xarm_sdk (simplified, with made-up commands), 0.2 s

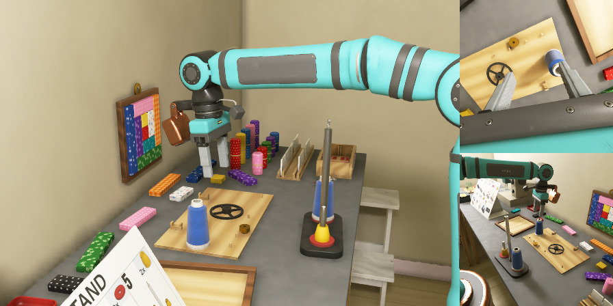R 659 17 196, -12 -2 -99, -14 99 -1, 68. Base. Camera 30 867 572, 54 -78 -31, -82 -57 0
arm.set_servo_cartesian([659.0, 17.1, 196.0, -179.6, -7.3, -172.3])
arm.set_gripper_position(522)
base.move(0.0, 0.0, 0.0)

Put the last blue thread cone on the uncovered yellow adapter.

arm.set_servo_cartesian([683.6, 61.0, 176.6, -180.0, -7.1, -172.6])
base.move(-0.1, 0.0, 0.0)
